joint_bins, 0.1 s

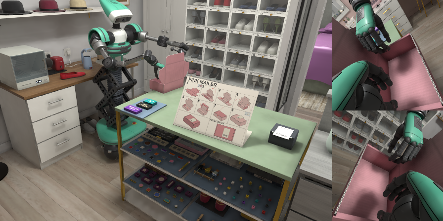R joints 62 17 -28 67 67 -86 -46, 610 -89 960, 1 7 -100, 33 94 7, 28, tips 15 25 125, 21 68 125, 4 68 126, -13 68 122, -27 70 109. L joints 85 23 -72 50 108 -72 -62, 631 78 964, 2 -7 -100, -15 99 -7, 28, tips 15 -26 124, 21 -69 126, 4 -68 126, -13 -68 122, -28 -71 109. Torso joints 262. Base. Camera 1798 -1555 1594, -55 71 -44, 79 62 3

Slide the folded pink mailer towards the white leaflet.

121 129 129 139 121 136 143 47 128 130 128 128 126 128 128 126 128 128 126 128 128 126 128 124 136 128 145 123 142 146 48 128 126 128 128 130 128 128 130 128 128 130 128 128 130 128 128 128 128 128
